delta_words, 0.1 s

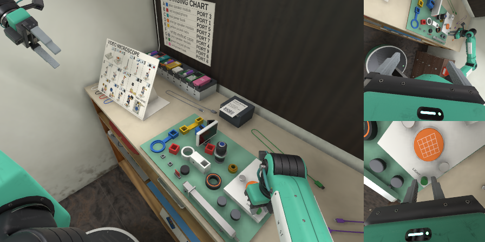R 216 596 248, -1 100 0, 99 1 17, 31. L -383 245 552, 61 76 -22, 57 -62 -54, 110. Camera 651, -2 68 73, 100 3 0

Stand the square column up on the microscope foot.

R left 14 up 19 away 1 tipaway 3 ccw 3 tipleft 3 L right 0 tipaway 0
